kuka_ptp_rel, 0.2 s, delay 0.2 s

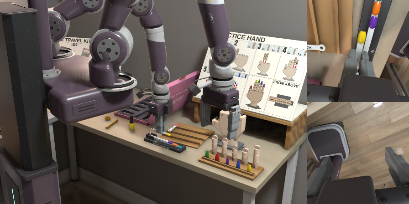R joints 41 16 31 116 0 17 -41, 284 -385 1012, 0 0 -100, 0 -100 0, 94. L joints -30 57 27 88 -2 8 -43, 381 4 833, 0 0 -100, -97 -26 0, 9. Torso joints 827. Base. Camera -478 -1083 1494, 56 74 -37, 80 -61 -1

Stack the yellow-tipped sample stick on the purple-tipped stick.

R: PTP_REL {A1 -0.07, A2 0.03, A3 -0.01, A4 -0.03, A5 -0.06, A6 0.03, A7 0.13}
L: PTP_REL {A1 -0.51, A2 -0.05, A3 0.27, A4 0.62, A5 3.80, A6 -0.66, A7 -3.30}
L: GRIP(0.1)
